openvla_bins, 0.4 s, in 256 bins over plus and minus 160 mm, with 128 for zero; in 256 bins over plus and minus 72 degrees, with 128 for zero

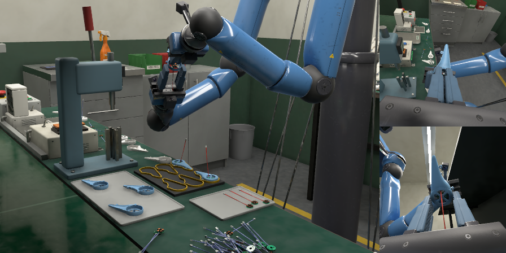R -42 -155 1222, 25 -60 -76, -93 6 -36, 39. L -38 -187 1204, -33 20 92, 94 -5 35, 6. Base. Camera 426, 1 -97 -24

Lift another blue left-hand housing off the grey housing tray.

127 141 128 150 125 139 0 115 150 89 124 125 124 80 128 128 128
